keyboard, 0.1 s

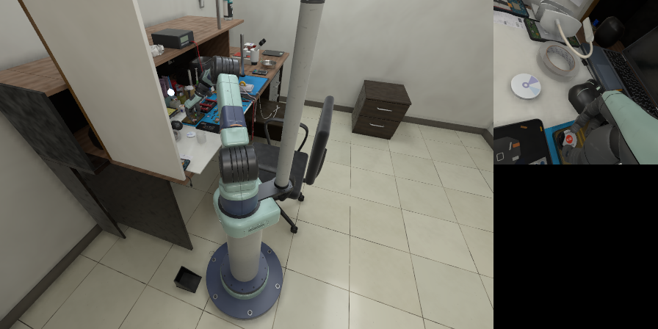R -306 658 1106, 0 100 0, -91 0 -42, 9, tips 15 30 125, 16 64 126, 6 43 75, -10 40 66, -21 39 59. Camera 698, 0 68 73, 100 0 0

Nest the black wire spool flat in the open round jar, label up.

-
